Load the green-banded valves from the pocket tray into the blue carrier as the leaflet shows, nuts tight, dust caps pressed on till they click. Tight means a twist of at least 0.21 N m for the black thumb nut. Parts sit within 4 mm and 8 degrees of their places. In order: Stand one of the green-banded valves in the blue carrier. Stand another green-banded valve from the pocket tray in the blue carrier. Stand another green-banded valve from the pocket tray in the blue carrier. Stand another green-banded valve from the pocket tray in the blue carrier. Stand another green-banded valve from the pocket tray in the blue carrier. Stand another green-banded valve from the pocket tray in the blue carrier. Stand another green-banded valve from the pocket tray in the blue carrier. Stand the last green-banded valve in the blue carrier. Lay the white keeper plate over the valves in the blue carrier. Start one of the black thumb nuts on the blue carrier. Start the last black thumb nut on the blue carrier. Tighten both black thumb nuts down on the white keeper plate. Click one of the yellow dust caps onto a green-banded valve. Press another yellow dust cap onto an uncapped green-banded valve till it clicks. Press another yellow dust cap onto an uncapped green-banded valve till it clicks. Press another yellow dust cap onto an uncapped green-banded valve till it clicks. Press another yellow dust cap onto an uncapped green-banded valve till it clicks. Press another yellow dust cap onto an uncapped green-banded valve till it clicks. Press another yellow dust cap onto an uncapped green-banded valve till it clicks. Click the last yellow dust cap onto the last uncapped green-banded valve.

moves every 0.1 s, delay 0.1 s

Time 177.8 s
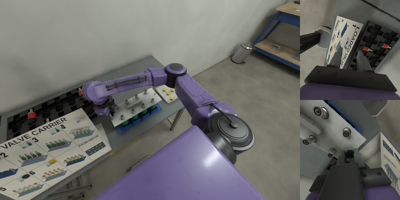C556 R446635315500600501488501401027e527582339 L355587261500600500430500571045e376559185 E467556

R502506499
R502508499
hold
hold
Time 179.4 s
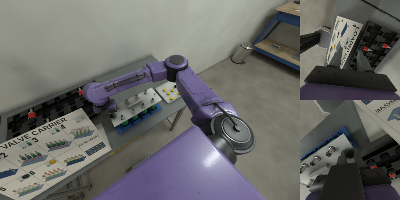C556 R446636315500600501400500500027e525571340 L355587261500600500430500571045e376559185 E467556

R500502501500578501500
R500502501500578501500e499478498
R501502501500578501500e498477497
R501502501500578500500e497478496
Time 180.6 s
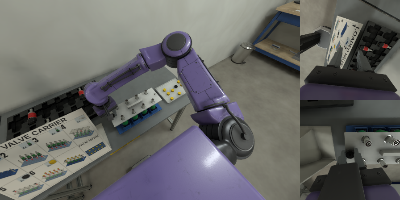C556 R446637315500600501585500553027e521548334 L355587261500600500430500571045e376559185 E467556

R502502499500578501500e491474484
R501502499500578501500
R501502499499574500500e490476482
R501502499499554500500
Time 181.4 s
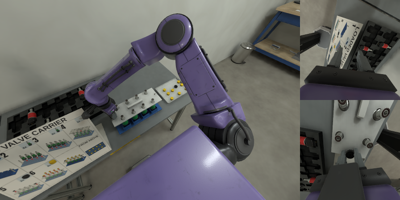C556 R446637315500600500584500446027e516537326 L355587261500600500430500571045e376559185 E467556

hold
R500502499500500500514
R500502499500500500510
hold
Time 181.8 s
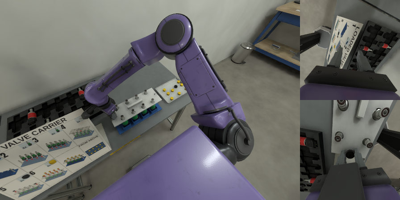C556 R446637315500600500584500446037e516537326 L355587261500600500430500571045e376559185 E467556

hold
R502493500
R503482501
R509472506499493500500e521492505
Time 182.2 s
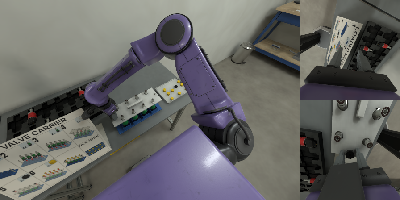C556 R447636315500600501584500446037e517536325 L355587261500600500430500571045e376559185 E467556

R518467514497481499500e534496513
R531465526495466499500e549504523
R543464539493454499500e560510526
R551467549492447500500e567517526
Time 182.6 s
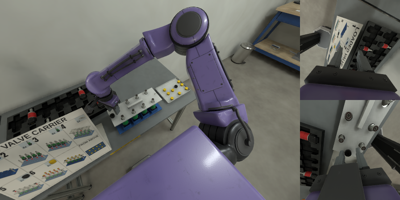C556 R454625322501600497596498472037e530535331 L356587262500600500430500571045e376559185 E467556

R556473556492443500500e567525523
R558482559492442501500e563530519
R558491561493441503500e558533514
R559501561494442504500e553535510
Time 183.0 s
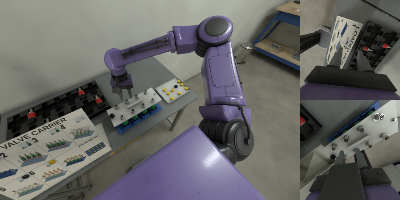C556 R472617339504599489594500534037e551544338 L355587261500600500430500571045e376559185 E467556

R560509561496444505500e550534505
R561516559497445505500e546536502
R562522557499447505500
R563528553500449505500
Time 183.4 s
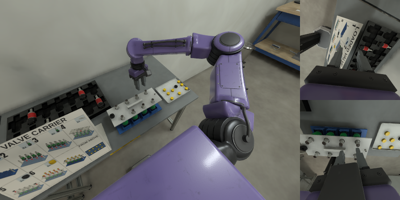C556 R490621358504599488557508582037e567555339 L355587261500600500430500571045e376559185 E467556

R564532550501451506500
R565534547502452506500
R566536545503454505500
R566538542503456505500e535527485
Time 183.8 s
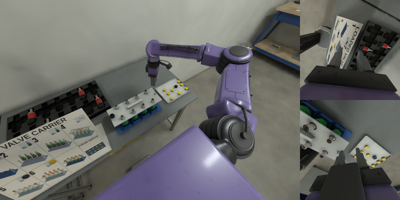C556 R511631374503600491506509599037e580564336 L355587261500600500430500571045e376559185 E467556

R566539539504457504500
R567540536504458504500
R567540533505459503500
R565538530505461503500
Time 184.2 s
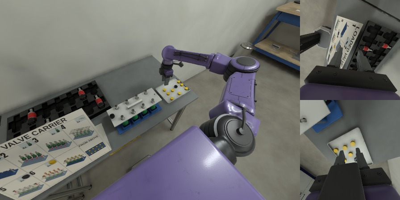C556 R531644386501600495460505592037e589571331 L355587261500600500430500571045e376559185 E467556

R561535526504462502500
R551529520504467501500
R539521514503472501500
R524513509502480501500
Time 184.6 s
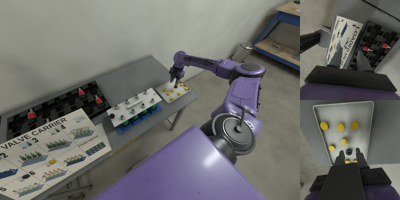C556 R549654393500600499429501570037e594573327 L355587261500600500430500571045e376559185 E467556

R512507504
R505503502
hold
hold
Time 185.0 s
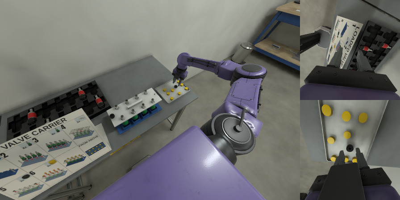C556 R552655394500600500422500563037e594574327 L355587261500600500430500571045e376559185 E467556

hold
R500508500
R500515499
R500522499
R500523499
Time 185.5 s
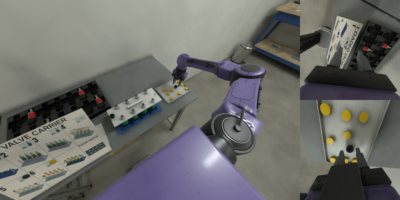C556 R552659394500600500422500563037e593575327 L355587261500600500430500571045e376559185 E467556

R500520500
R500516500501500500500
hold
R500505499501500500463
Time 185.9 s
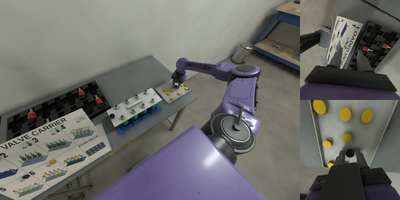C556 R552665394500600500422500563037e592576328 L355587261500600500430500571045e376559185 E467556

hold
hold
hold
R500499500
R500492500
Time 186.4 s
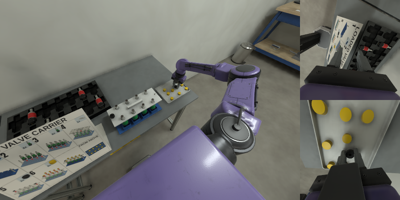C556 R552665394500600501422499563027e592576328 L355587261500600500430500571045e376559185 E467556

R500484500500499500500
R498481499500495500500
R496482497500488500500
R490481493500478500500
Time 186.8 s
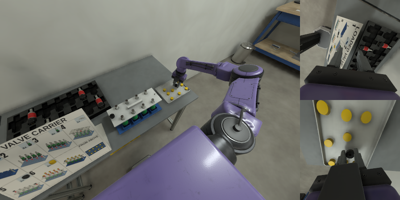C556 R551660394500600501419499559027e594575327 L355587261500600500430500571045e376559185 E467556

R483475488500468499500
R474467482501458499500
R468459477501450499500
R463456472501445500500e507496494
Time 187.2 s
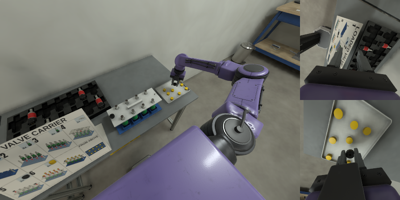C556 R545651389500600502402500522027e596573325 L355587261500600500430500571045e376559184 E467556

R461456469500443500500e504496498
R460459466500442499500e501497500
R458462464500442499500e497495503
R456466461500442498500e493494506
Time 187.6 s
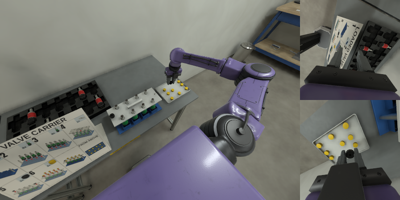C556 R532637379499600502409501459027e597571325 L355586261500600500430500571045e376559185 E467556

R454469458499442499500e489495510
R452473456499443499500
R452477454498444499500
R457482459499450499500
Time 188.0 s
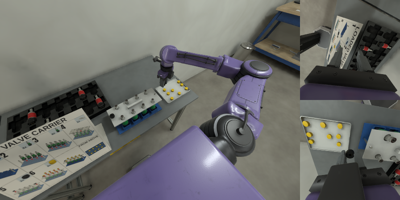C556 R517628365500600502451501413027e593570328 L355587261500600500430500571045e376559185 E467556

R464488466499457499500
R476496477499468500500
R486503486499479500500
R494505494499489500500
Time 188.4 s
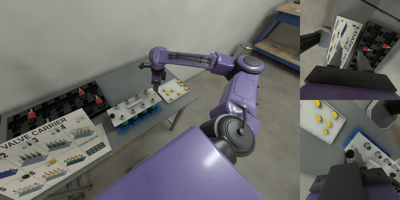C556 R508625356500600501490501400027e588568331 L356587261500600500430500571045e376559185 E467556

hold
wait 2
R500500499
hold
R501506500
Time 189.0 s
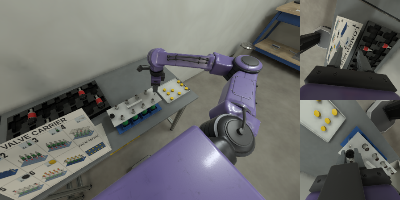C556 R507626355500600500494500400027e588568332 L355587261500600500430500571045e376559185 E467556

R501515500
R501523500
R501526500
R500523500
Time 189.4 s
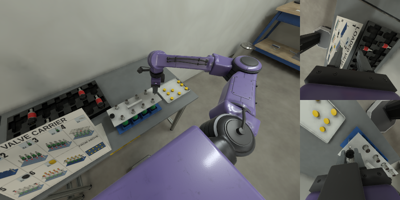C556 R507631355500600500494500400027e587570332 L355587261500600500430500571045e376559185 E467556

R500518500
R500512500
hold
hold
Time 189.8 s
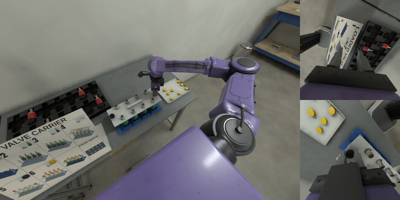C556 R507637355500600500494500400027e587571332 L355587261500600500430500571045e376559185 E467556

R500502500
hold
hold
R500502500500523500500e501502500 L510503505500496500500
R500502500500546500500 L523507510501490500500
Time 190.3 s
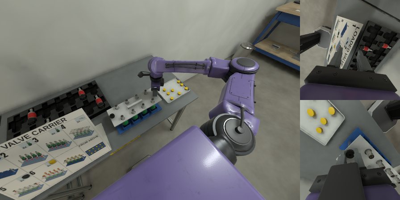C556 R507637356500600500491500400027e587571332 L356587262500600500430500571045e376559185 E467556

R500502500500566501500 L541512516501479500500
R500502500500574501500 L555514519502468499500
R500502500500576501500e500498500 L569516522503457498500
R500502501500576500500 L578517524503451498491
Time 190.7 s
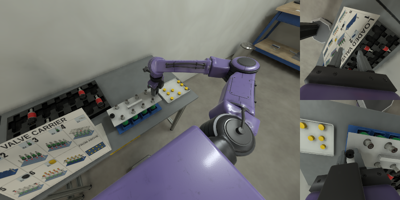C556 R507637356500600500425500434027e587570332 L371591267499600502412499547045e376558185 E467556

R500502501500576500500 L584517527503447497500
R501502501500576500500 L586517529503446497500e500479528
R501502501500576500500 L585518532502445496500e501474539
R501502501500576501500 L584518535502445496500e505469550
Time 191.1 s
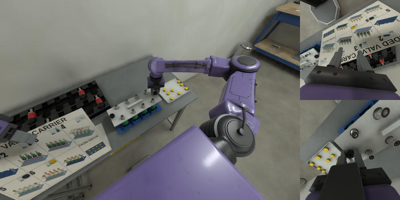C556 R507637356500600500401500511027e587569333 L398597276499600505400500490045e376551193 E467556

R501502501500576501500 L582519539501444496500e511463561
R501502500500576501500 L580521543500443496500e520460570
R501502500500576501500 L576524547499442496500e529462578
R501502500500576501500 L571529551498441497500e539466582
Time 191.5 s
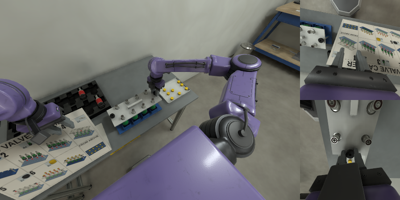C556 R507637356500600500442500581027e587567332 L423603289500600505425503434036e381539215 E467556

R501502500500576501500 L564535555498440498500e547475583
R501502500500576501500 L556540557498440498500e552485580
R501502500500577500500 L543543553498444499500e549496569
R501502500500577500500 L531544546499451499500e543504557
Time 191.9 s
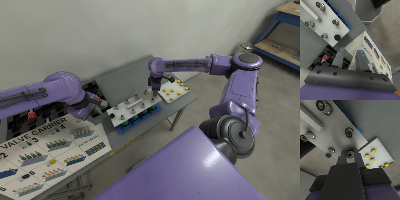C556 R507637356500600501521500598027e587566332 L441615306499600500481500402036e397532241 E467556

R501502500500576500500 L518539532500462500500e534504539
R501502499500576500500 L510532520501473500500e527500525
R501502499500576500500 L504519510501484500500e518497512
R501502499500576501500
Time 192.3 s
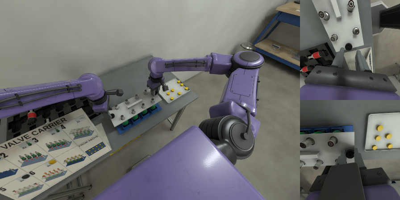C556 R507637356500600501587499549027e586564332 L446626314499600499517499401036e407533251 E467556

R501502499500576501500e501497499
R501502499500576501500
R500502499499576501500
R500502499499574501500e499495500
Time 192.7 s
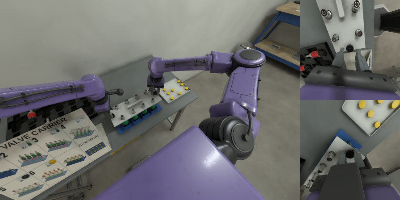C556 R507637356500600501595500468027e586562332 L446627314500600500520500402036e408532252 E467556

R500502499500563501500
R500502499500551501500
R500502499500541501500
R499502499500536501500
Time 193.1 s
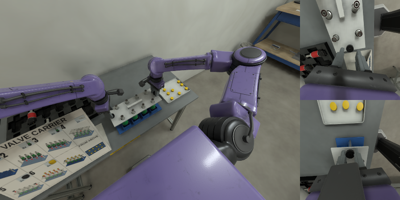C556 R507637356500600500558500419027e585560332 L446627315500600500519500402036e407533252 E467556

R500502499500529501500e495484499
hold
R500502499500509500500
hold
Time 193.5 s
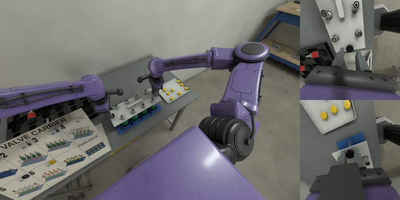C556 R507637356500600500536500407027e584556332 L446627315500600500519500402036e407532252 E467556

hold
hold
R500502499500500500514
R500502499500500500507
hold
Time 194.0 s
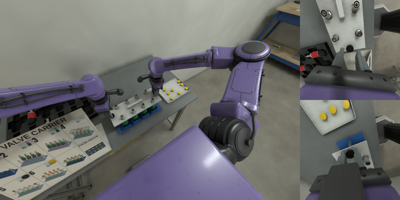C556 R507637355500600500536500407040e584556332 L446627315500600500519500402036e407532252 E467556

R500500500
R500499500500496500500 L500502500
R500499500500476500500 L500509499e505498503
R500499500500452500500 L499516499e509497505
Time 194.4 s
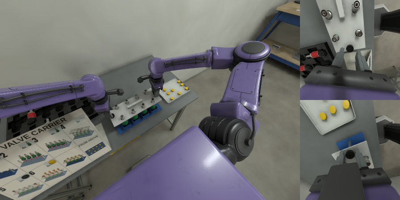C556 R507637355500600500538500407034e584556332 L446627315500600500519500402036e408532252 E467556

R500500500500432500500 L499521499
R501500501500423500500 L499522499
R501500500500421500500e503510500 L499520499
R500499500500420500500 L500516499
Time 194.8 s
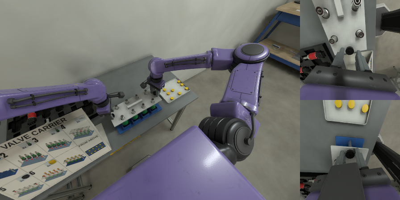C556 R507637355500600500589500454034e585559332 L446634314500600500519500402036e410533254 E467556

R499500500500420500500 L500511500
R500500500500420500500e503508500 L500505500
R500500500500420500500
R500500500501420500500
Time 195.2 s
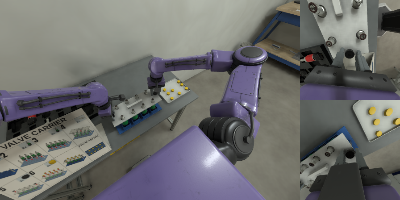C556 R507637355500600500592500540034e586561332 L446637314500600500519500402036e410534255 E467556

R500500500501420500500e502508500
R500500500501424499500
R500500500500445499500
R500500500500469499500
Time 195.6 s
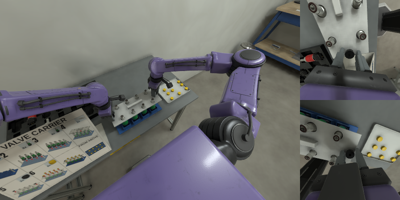C556 R507637356500600500528500596034e586563332 L446637314500600500519500402036e410534255 E467556

R500500500500488500500
hold
hold
hold
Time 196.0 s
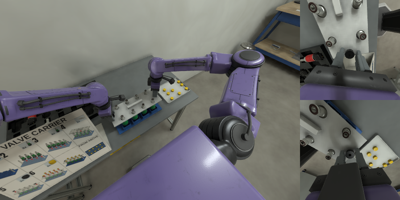C556 R507637356500600500511500599034e586564332 L446637314500600500519500402036e410534255 E467556

R500500499500500500466 L500500500500500500464
hold
hold
hold
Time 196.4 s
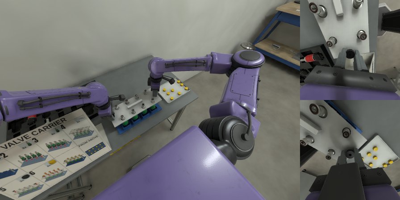C556 R507637355500600500511500599027e586564332 L446637314500600500520500402026e410534255 E467556

R500500500500514500500 L500500499500513500500
R500500500500537500500 L500501499500537500500e485514499
R500500500500560500500 L500501499500560500500
R500500500500573500500e499496500 L500501499500574500500e473528498
R500500500500578500500 L500501499499579500500
